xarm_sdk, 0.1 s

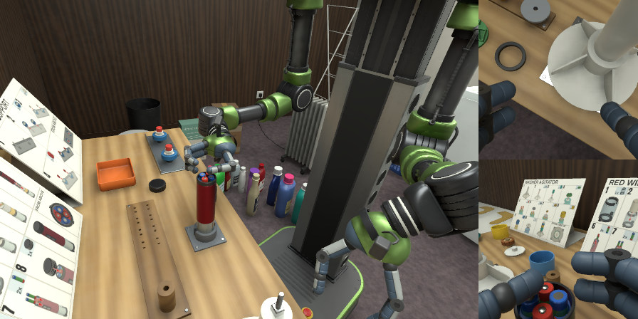R 520 -87 216, 87 50 -7, 50 -86 5, 20, tips 0 -19 129, 12 18 131, -12 18 131. L 511 290 170, 52 8 -85, 16 -99 0, 69, tips 0 44 146, 12 -43 147, -12 -43 147. Base. Camera 826 335 573, -61 -60 -52, -74 67 8
right.set_servo_cartesian([520.4, -87.2, 216.2, 142.6, -85.3, 67.3])
right.set_gripper_position(137)
right.move_thumb(0.0, -19.2, 129.3)
right.move_index(11.5, 18.0, 130.6)
right.move_middle(-11.5, 18.4, 130.6)
left.set_servo_cartesian([510.6, 289.7, 169.6, -180.0, -31.9, 9.0])
left.set_gripper_position(468)
left.move_thumb(0.0, 44.0, 145.7)
left.move_index(11.5, -42.6, 146.7)
left.move_middle(-11.5, -42.6, 146.7)
base.move(0.0, 0.0, 0.0)

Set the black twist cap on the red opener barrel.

right.set_gripper_position(198)
right.move_thumb(0.0, -28.3, 136.1)
right.move_index(11.5, 26.5, 137.1)
right.move_middle(-11.5, 26.4, 137.1)
left.set_servo_cartesian([510.5, 289.8, 169.6, -180.0, -31.8, 9.0])
left.set_gripper_position(472)
left.move_thumb(0.0, 44.3, 145.7)
left.move_index(11.5, -42.9, 146.7)
left.move_middle(-11.5, -42.9, 146.7)
